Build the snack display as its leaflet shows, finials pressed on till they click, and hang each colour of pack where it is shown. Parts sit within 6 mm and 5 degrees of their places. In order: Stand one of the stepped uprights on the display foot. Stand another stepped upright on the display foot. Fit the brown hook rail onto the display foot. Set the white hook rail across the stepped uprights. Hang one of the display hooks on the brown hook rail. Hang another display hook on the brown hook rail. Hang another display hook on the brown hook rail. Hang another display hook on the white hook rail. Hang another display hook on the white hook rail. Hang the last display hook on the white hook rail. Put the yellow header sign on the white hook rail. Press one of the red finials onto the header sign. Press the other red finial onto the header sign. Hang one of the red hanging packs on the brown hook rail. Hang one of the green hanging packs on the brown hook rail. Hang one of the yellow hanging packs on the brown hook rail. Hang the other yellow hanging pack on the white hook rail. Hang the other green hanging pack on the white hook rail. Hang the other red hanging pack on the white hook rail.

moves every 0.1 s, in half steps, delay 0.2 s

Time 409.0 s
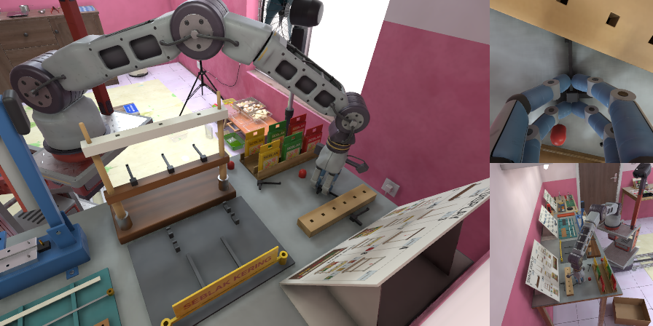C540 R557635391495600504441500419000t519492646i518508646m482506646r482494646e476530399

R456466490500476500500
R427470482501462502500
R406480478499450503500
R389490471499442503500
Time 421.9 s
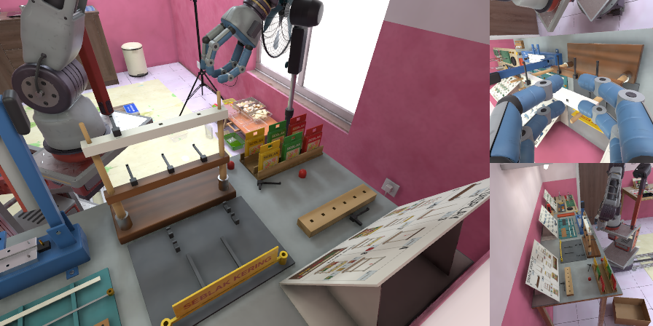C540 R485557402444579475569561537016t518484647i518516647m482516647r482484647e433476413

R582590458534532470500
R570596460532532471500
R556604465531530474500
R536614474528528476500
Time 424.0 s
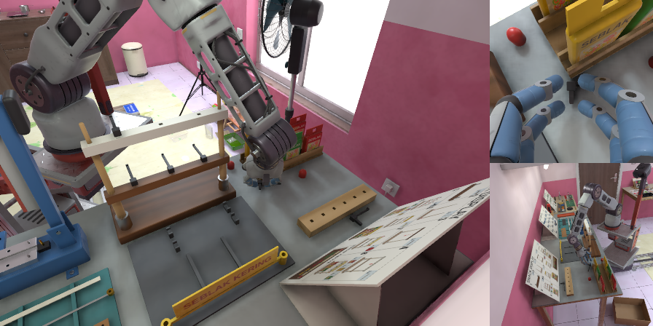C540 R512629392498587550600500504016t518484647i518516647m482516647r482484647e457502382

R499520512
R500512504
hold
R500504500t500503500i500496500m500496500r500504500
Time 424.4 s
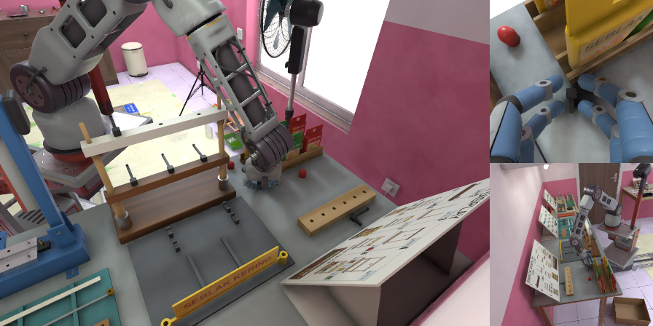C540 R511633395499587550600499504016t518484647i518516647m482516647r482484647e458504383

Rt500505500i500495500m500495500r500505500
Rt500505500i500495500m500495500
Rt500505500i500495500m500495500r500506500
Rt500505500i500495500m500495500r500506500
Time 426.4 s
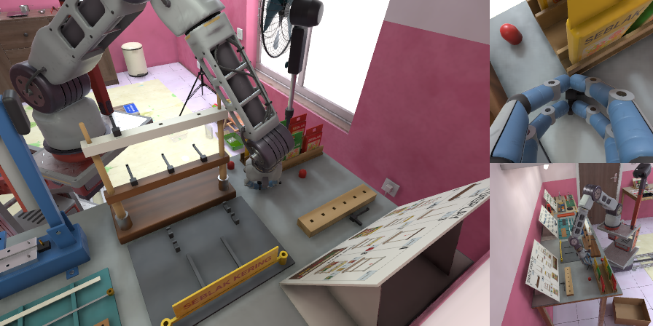C540 R511630391498587550600499506000t518493646i518505645m482508646r482489647e457503381

R483482400499464503500
R480488391497458504500
R477494390498456505500
R479504402498460505500t500502499i500498499m500495498r500505498
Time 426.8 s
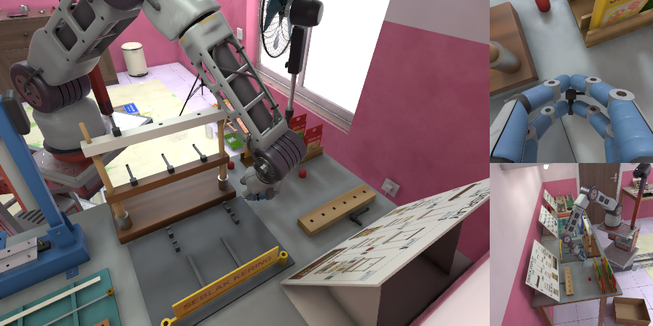C540 R507626373486587547596501528000t518493646i518505645m482508646r482489646e456506373

R483510418497466504500
R489516445496476502500
R494522467498486501500r500506498
R497522486
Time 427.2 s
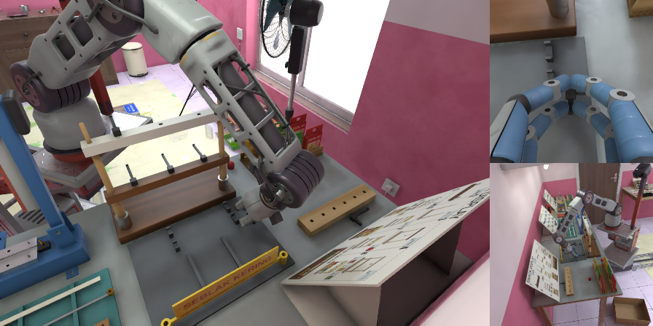C540 R503628356473587541587503550000t518493646i518506646m482508646r482489647e457513366

R500522496500498500500
R500512500
hold
hold
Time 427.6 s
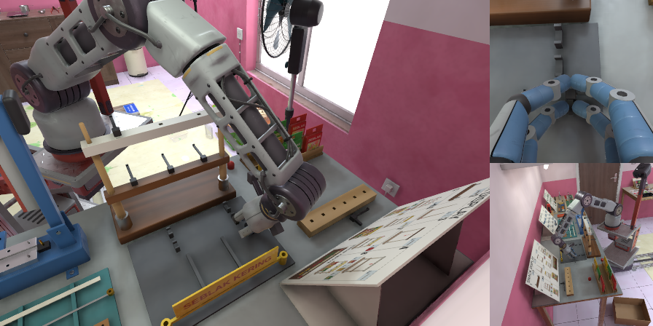C540 R503632354472587540585503552000t518493646i518506646m482508646r482489647e458516364

hold
Rm500495498
R500498500t500499500i500500499m500498499r500503499
R500496500t500494500i500506500m500504499r500499499
Rt500492501i500509501m500507500r500496500
R500498500t500493501m500507500r500495500
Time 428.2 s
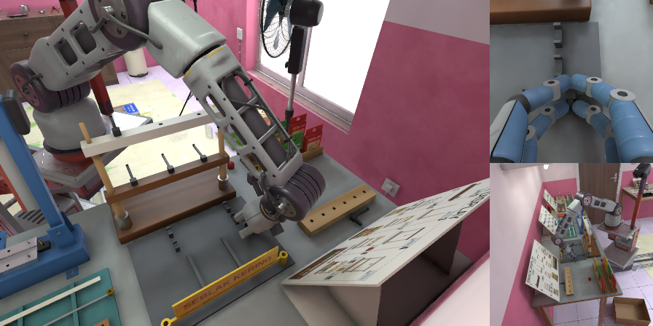C540 R503631354472587540585503552000t518491646i518507645m482509646r482489647e458516364

R500496500i500505501
R500488500496502502500
R503482501492506502500t500501500i500500501m500499500r500501500
R504480503486514503500i500499500
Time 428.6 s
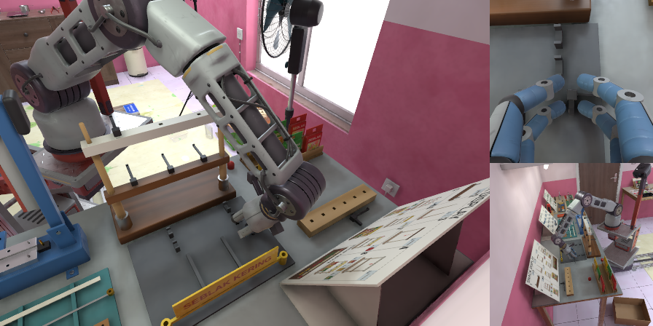C540 R503630354472587540586504552014t518484647i518515646m482516646r482484647e458515365

R505484504480520504500i500499500
R505490509472528506500
R507494510465536507500
R507498510461540507500
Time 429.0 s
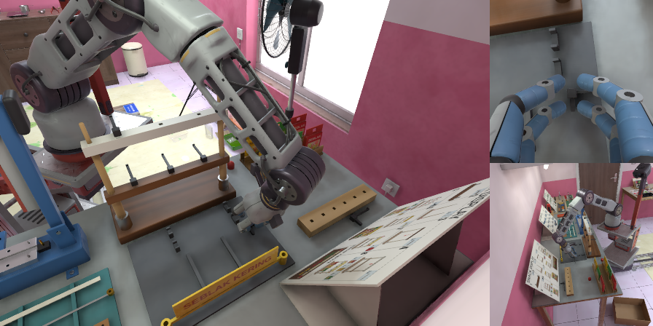C540 R504627354474591532591513539013t518486647i518515647m482515646r482485647e456510369

R510500510458540507500
R510500510456540508500
R510500510457542509500
R508500511457542509500
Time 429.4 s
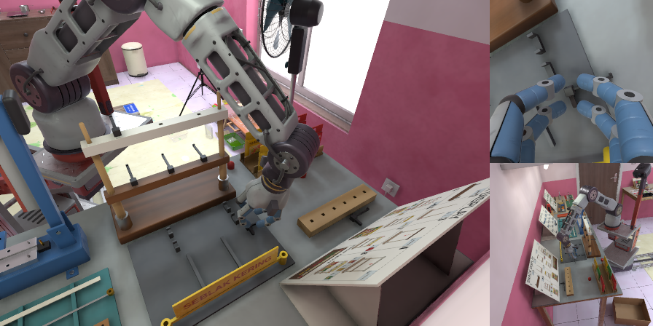C540 R506627356475596512597524507013t518486647i518515647m482515646r482485647e456505376

R510502510459542508500
R510502510459542508500
R512502509459542508500
R510502510456542508500
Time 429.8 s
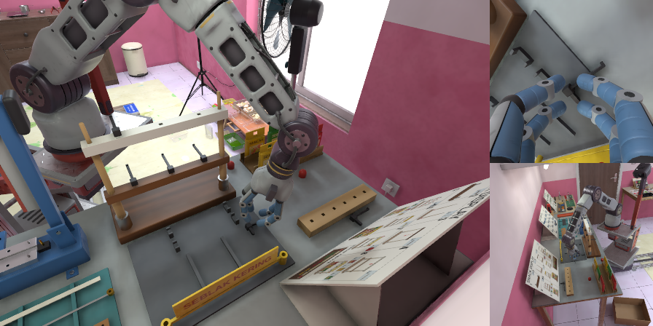C540 R507627357469595493592528471013t518486647i518515647m482515646r482485647e460505384

R510502510456540508500
R510502510457542509500
R512504509459542508500
R511504508459540508500
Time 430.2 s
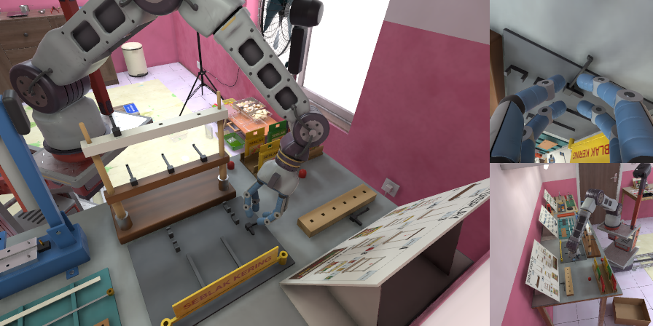C540 R509627359459588477577519439013t518486647i518515647m482515646r482485647e465511390

R509504509462536509500
R508504507467532506500
R507502505475524504500
R504500503486514503500
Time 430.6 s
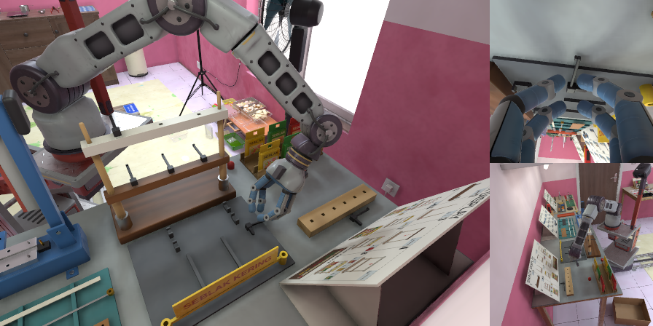C540 R511628360447578467557505418013t518486647i518515647m482515646r482485647e471520394

hold
hold
R500500500500500500500
hold
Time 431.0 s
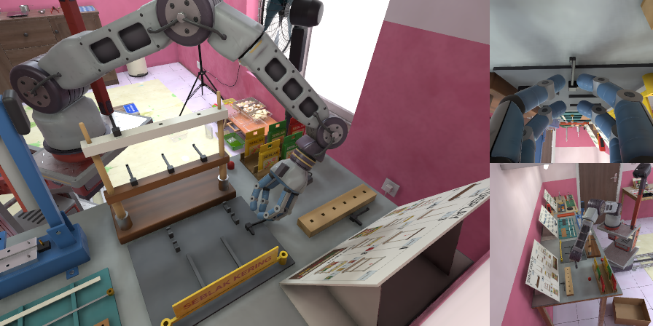C540 R511628361444576466552500415013t518486647i518515647m482515646r482486647e473523395

R499506498500502500500
R501518497500504500500
R503526496500506500500
R503528496500508500500
R501522497
R499512498500504500500
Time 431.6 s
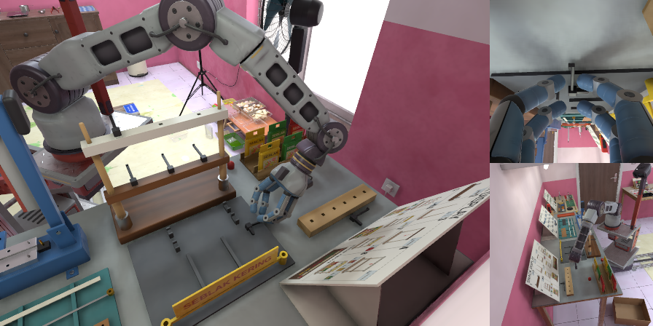C540 R512631360443576468549500413013t518486647i518515647m482515646r482485647e474527393

R500504500
hold
Rt501504500i500497500m500497500r500503500
Rt501506500i500496500m500496500r500505500
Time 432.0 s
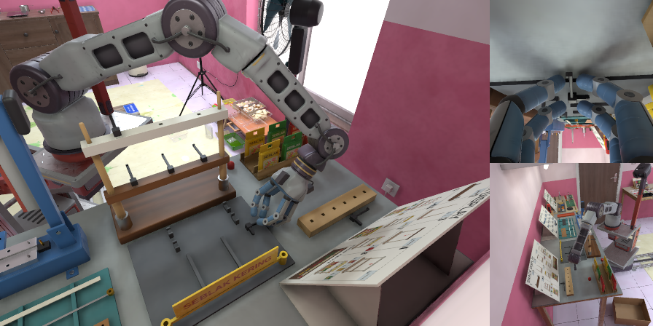C540 R511633360442575469547500412012t518486647i518514646m482515646r482485647e475528393

Ri500495500m500496500
Rt500506499i500495500m500496500r500505500
Rt500506499i500495500m500496500r500505500
Rt500506499i500495500m500496500r500505500
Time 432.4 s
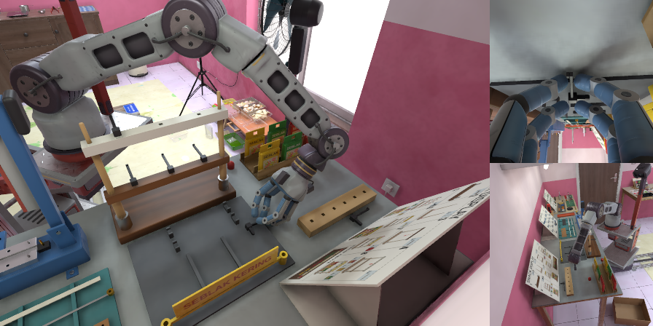C540 R512633360442576469547500412003t518490647i518510647m482510646r482490647e475528393

Rt501500500i500501500m500496500r500504500
Rt501502499i500498499m500499499r500502499
Rt500506497i500493497m500494497r500507497
Rt500509496i500487495m500489495r500511494
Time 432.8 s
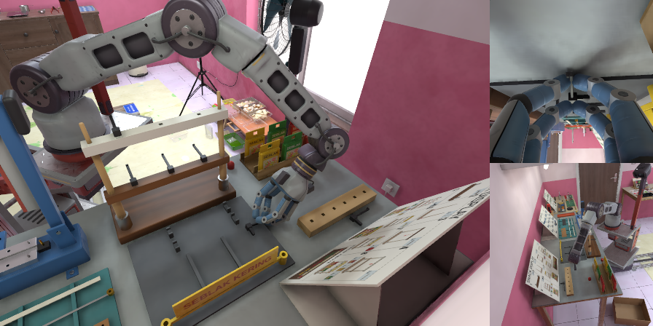C540 R512633360442576469547500412001t518492647i518509646m482508647r482494647e475528393

Rm500489495
Rr500510495
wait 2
R498488501501498502500
R496468502502496504500
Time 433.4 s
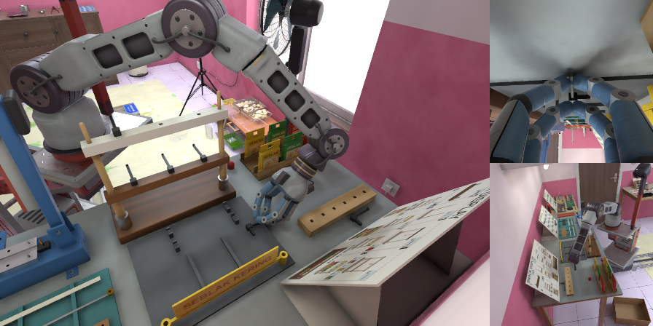C540 R512633360442576469547500412000t518493647i518509646m482507646r482495646e475528393

R492442502503490505500t500507497i500490496m500492497r500508496
R490422503505482509500t500505498i500493497m500495498r500505498
R482402505509472516500t500504499i500494498m500497499r500503499
R479390507510462522500r500504498
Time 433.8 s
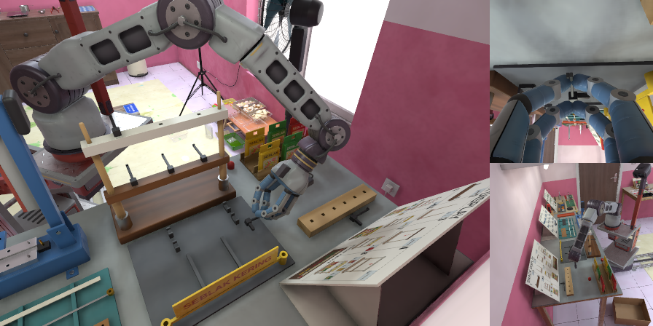C540 R510623360442574467553503415000t518493647i518508647m482507646r482495646e472521394

R472380508510456527500
R471376509511454528500t500505498i500493497m500495498r500505498
R467374511511456528500t500506497i500491496m500494497r500506497
R466376514509456529500t500507497i500490496m500493497r500508497
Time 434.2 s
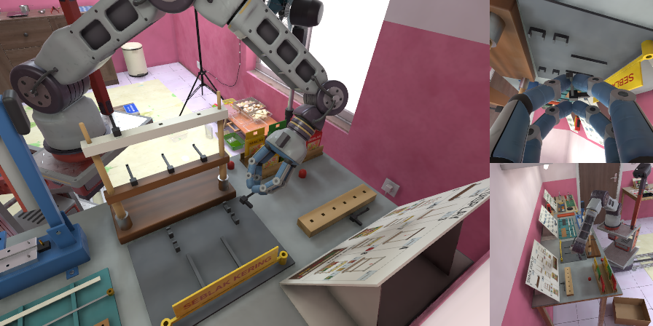C540 R505600361442568455573519435000t518493647i518509647m482507646r482495646e463505400

R464376517508458528500t500507496i500489495m500492496r500509496
R461378521505462527500t500508496i500488495m500491496r500510495
R454382525504464525500i500487494m500490495r500510495
R451388527504466525500
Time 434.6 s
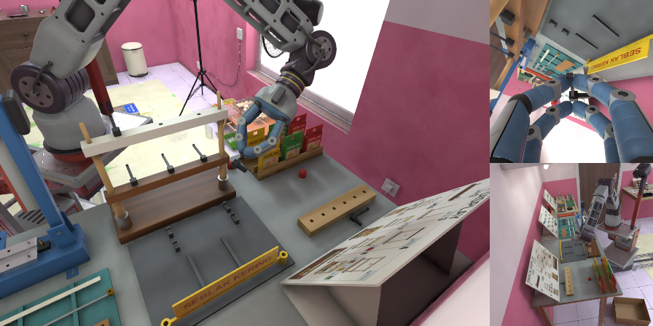C540 R498574364446560442584537460000t518493647i518508647m482507646r482495646e450489406

R442396527504466529500
R436410525505468534500i500489495m500492496r500509496
R428428523503468539500i500488495m500490496r500510496
R425444520501470545500
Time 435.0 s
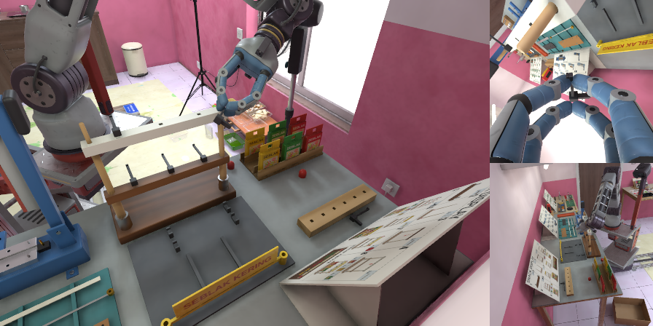C540 R486553369450552431582554482000t518493647i518508646m482507645r482495646e434477412

R425468520501470552500r500510495
R429486520500474555500
R435508519499476557500
R441522518497478558500
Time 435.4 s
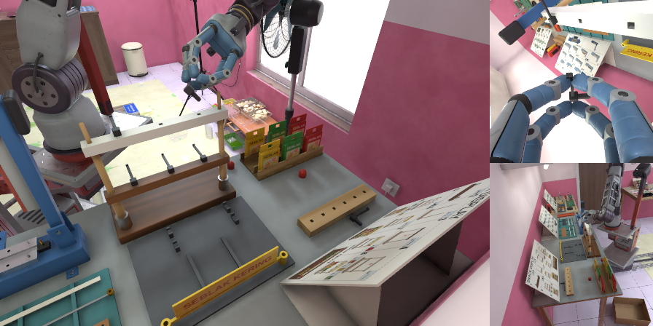C540 R471545373451537421562579498000t518493647i518508646m482507646r482495646e423471416

R445536520496480556500t500506498i500491496m500494497r500506497
R449546523495484555500t500503499i500494498m500497499r500503499
R455552522493486551500
R462552518493488542500r500504498
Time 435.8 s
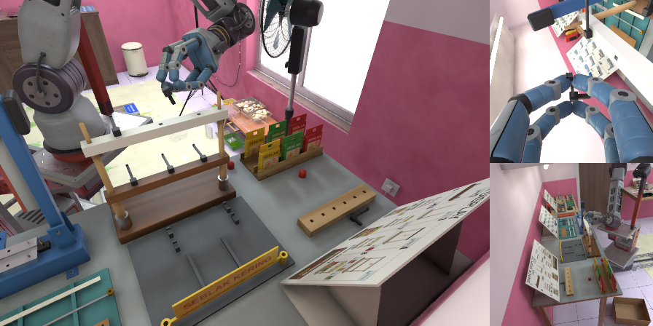C540 R460551377453516413526596503000t518492647i518508647m482507646r482495646e426472420

R472548515496490530500
R481542510497494520500
R489526506499498510500
hold
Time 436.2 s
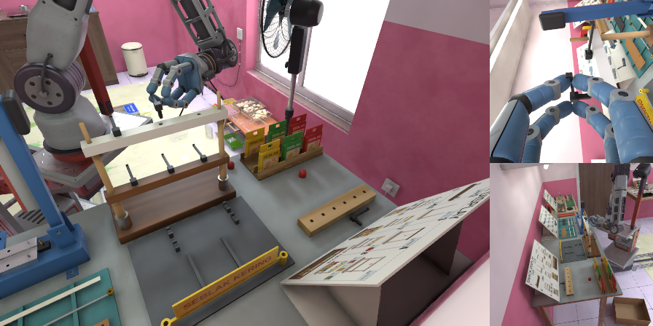C540 R454560380458501409503600500000t518492647i518509647m482507646r482495646e434478425

hold
hold
hold
R501502502496498497500
R499506503495498496500
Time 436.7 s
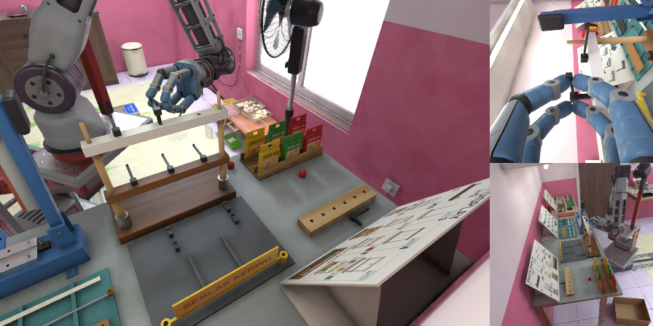C540 R454561380458501409502600500000t518492647i518509647m482507646r482495646e435479426

R499510503495498496500
R500510500496498497500
R501510502
R500508500
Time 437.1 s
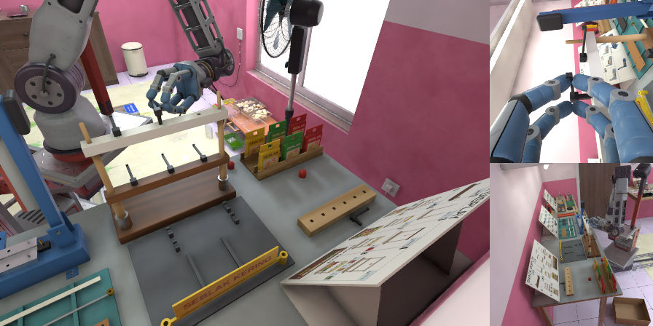C540 R453563380459499409504600497000t518492647i518509647m482507646r482495646e437480427

hold
hold
hold
R500508500
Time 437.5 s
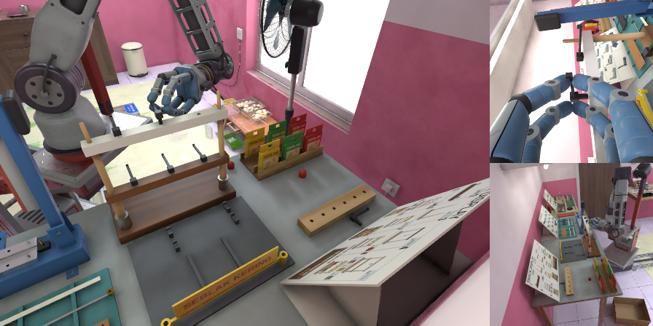C540 R454564380460498409504600496000t518492647i518509647m482507646r482495646e438481427

R500514500i500495498m500497499r500503499
R500518500t500501500i500498500m500499500r500501500
R500514500t500499500i500501500m500501500r500499500
R500510500
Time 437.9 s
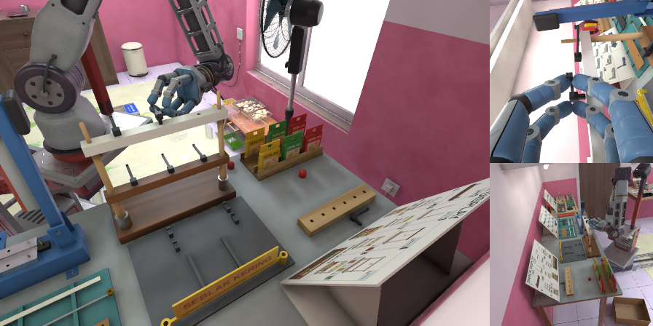C540 R454566380460499409504600497000t518492647i518509647m482507646r482494646e440482428

R500504500502500499500t500499500i500501500m500501500r500499500
R500502500t500499500i500501500m500501500r500499500
R500502500t500497500i500503500m500503500r500497500
R501502502t500494500i500506500m500507500r500493500
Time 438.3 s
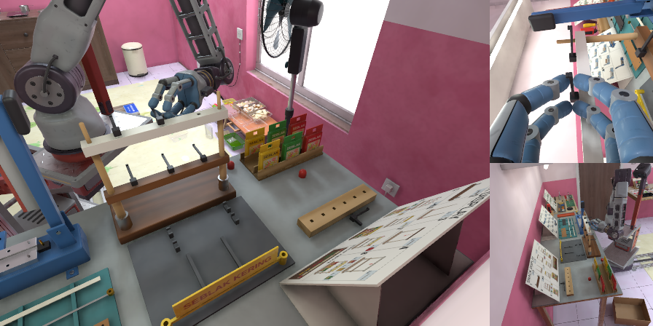C540 R454567380460499409504600497003t518491647i518510647m482509646r482493646e440482428

R503502505t500495499i500504499m500505500r500493500
R509502518
R520504533500504496500m500501500
R536510546501510488500m500501500
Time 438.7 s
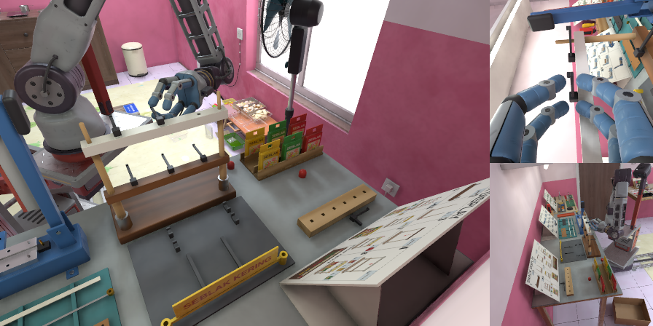C540 R454568381460499409505600497013t518485647i518514647m482514646r482487646e441483429

R551518557504518482500t500498500i500502500m500502500r500498500
R568528563505526472500t500495500i500505500m500506500r500494500
R580536564508534464500t500492500i500509500m500509500r500491500
R590542558509538457500t500490500i500511500m500511500r500489500
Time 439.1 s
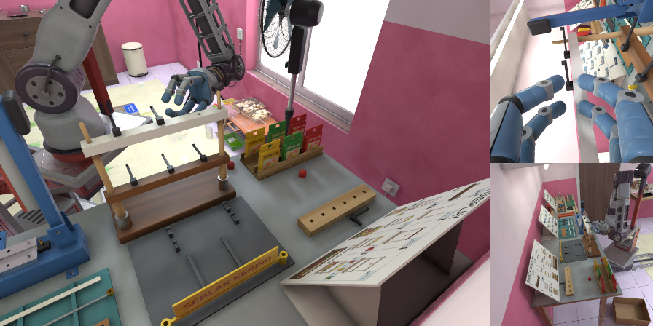C540 R462570391452505412513599498015t518484646i518516646m482515646r482485646e446488432

R595542549509540454500t500489500i500512500m500512500r500488500
R601544532509542454500t500489500i500512500m500512500r500488500
R605546514509542454500t500490500i500511500m500511500r500489500
R611548490509542454500
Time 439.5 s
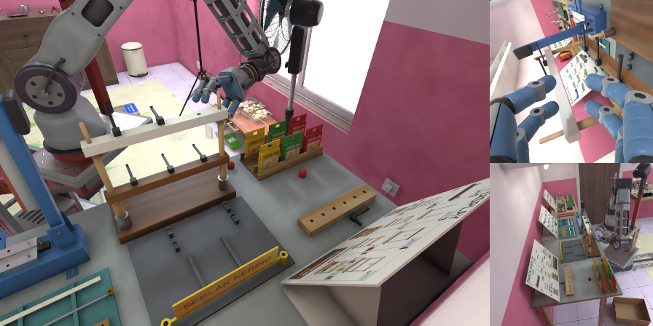C540 R479579403435526428541591496040t518472647i518528646m482528646r482472646e456498430

R614548475509542454500
R616548463509542454500
R614550459509542454500
R609552457509540454500
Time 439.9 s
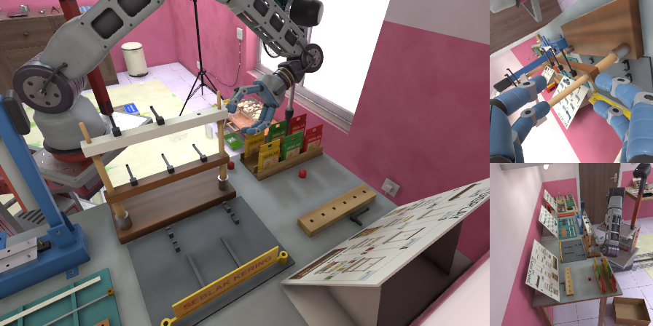C540 R502589402429551451564575486056t518464647i518536646m482536646r482464646e467510421

R602554457508540452500
R592556455508542452500
R582560454510542451500
R573564450510542451500
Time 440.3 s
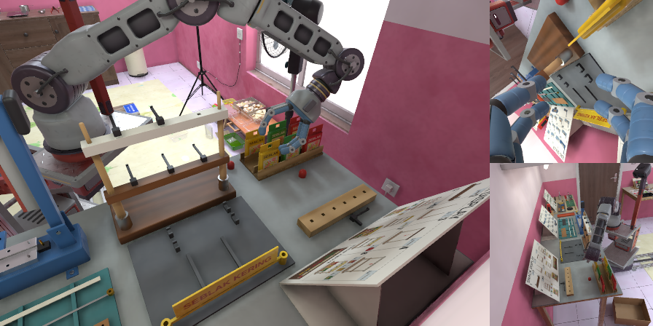C540 R523600395439575474579554469057t518464647i518537646m482537646r482463646e474522410

R567562448510542451500
R565560444509542454500
R565554443508542452500
R561548440508542452500
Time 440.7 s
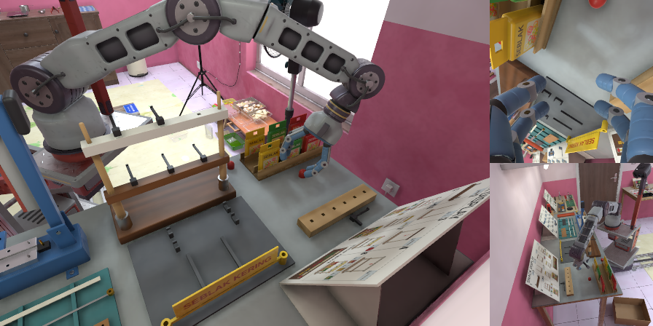C540 R539613386461592495580531448057t518464647i518537646m482537646r482463646e474525398

R554540439510542451500
R547534443509540454500
R538528448509538457500
R527522458507532462500
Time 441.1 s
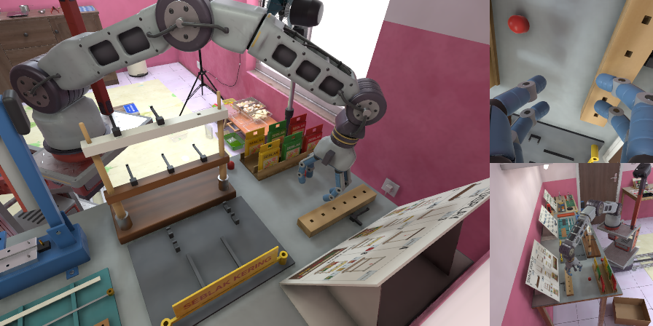C540 R551622375491599508569512428057t518464647i518537646m482537646r482463646e471523388

R517516464505526468500
R509506479503516480500
hold
hold
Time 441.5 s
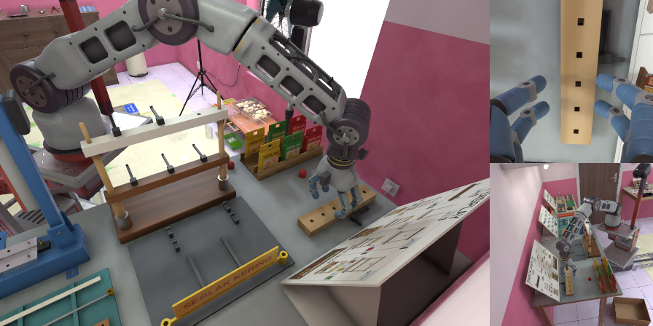C540 R557626367517598511553501415057t518464647i518537646m482537646r482463646e468518383

hold
hold
R500516500
R500530500
R497540499
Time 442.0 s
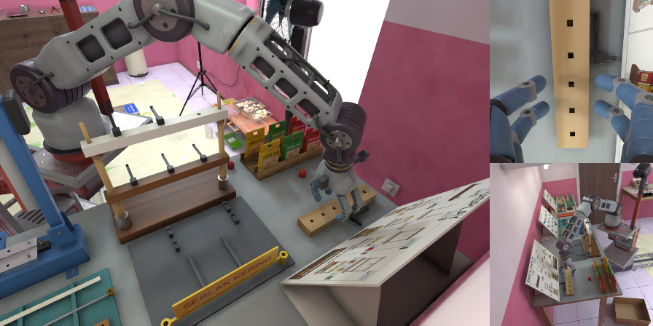C540 R558626366518598511552500415057t518464647i518537646m482537646r482463646e468518383

R497534499
R500524500
hold
R500500500
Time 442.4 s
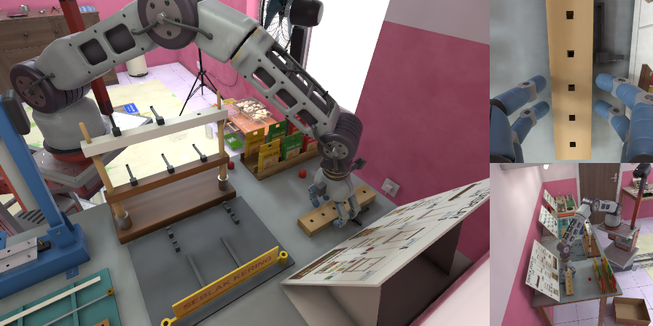C540 R557633366518598511552500415057t518464647i518537646m482537646r482463646e469522383

Rt500502500i500498500m500498500r500502500
Rt500505500i500495500m500495500r500505500
hold
Rt500505500i500495500m500495500r500505500
Rt500505500i500495500m500495500r500505500
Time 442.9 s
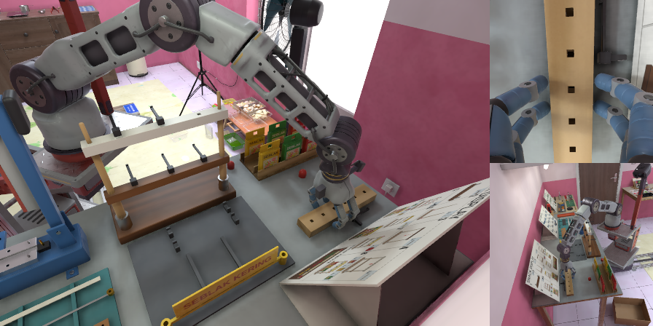C540 R557633366518598511552500415050t518467647i518533646m482533646r482467646e469522383

Rt501500500i500500501m500500501r500505500
Rt500505499i500493499m500493499r500507499
Rt500513496i500481495m500481495r500518495
Rt500521494i500470490m500470490r500528491
Rt500521493i500469489m500469489r500530489
Ri500470490r500529490
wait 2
R494498510
R487496518
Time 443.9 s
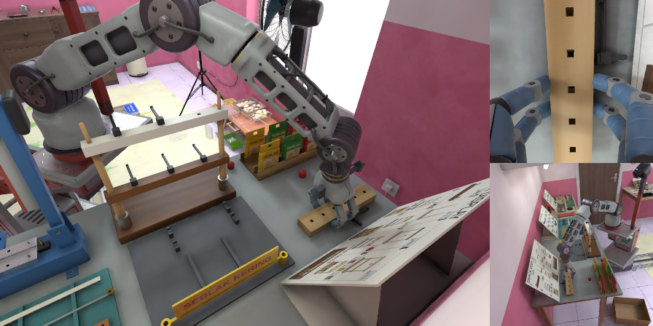C540 R557633366518598511552500415044t518471646i518530646m482530646r482470646e469522383

R482496530
R480498531
R482500530
R485500524
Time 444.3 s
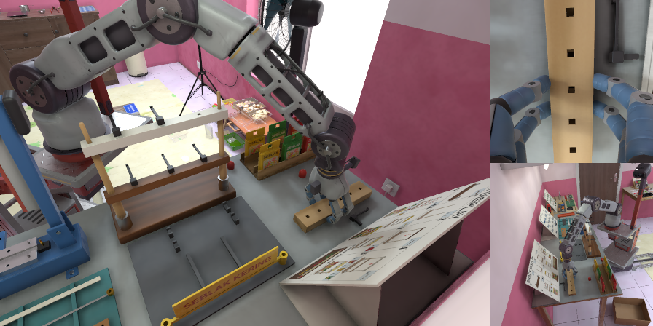C540 R554633371518598511552500415044t518471646i518530646m482530646r482470646e468518385

R491500516
hold
hold
hold
